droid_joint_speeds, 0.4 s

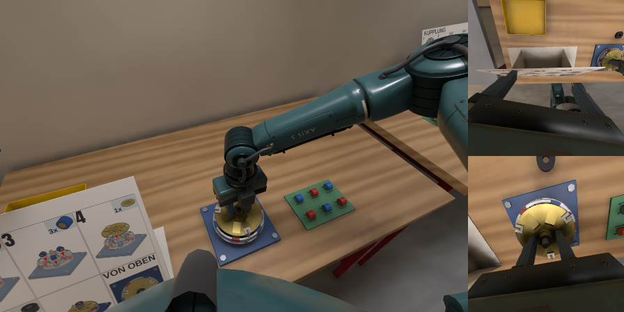R joints 97 21 -120 105 -91 62 -112, 396 -63 85, 0 0 -100, 26 -97 0, 38. L joints 117 72 -84 117 113 -113 51, 340 322 382, 0 -1 -100, 2 -100 1, 110. Torso joints 485. Base. Head -8 45. Camera 110 -11 565, 70 -10 -71, -14 -99 0

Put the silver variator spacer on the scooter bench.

[0.00, -0.01, 0.00, -0.01, 0.01, 0.01, -0.02, 1.00, 0.00, 0.00, 0.00, 0.00, 0.00, 0.00, 0.00, 0.00, 0.000, 0.000, 0.000, 0.000, 0.00, 0.00]
